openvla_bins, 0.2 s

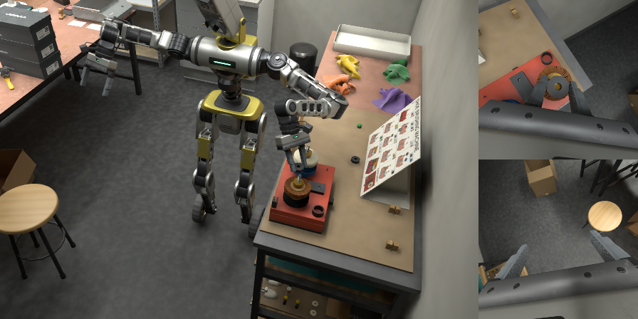R -553 -273 1582, -34 92 19, -83 -39 39, 110. L 207 23 1444, 24 95 19, -89 29 -36, 38. Base. Camera 1232, 3 -74 -67

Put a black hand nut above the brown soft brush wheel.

128 128 128 128 128 128 255 132 135 124 128 128 130 65 128 128 128
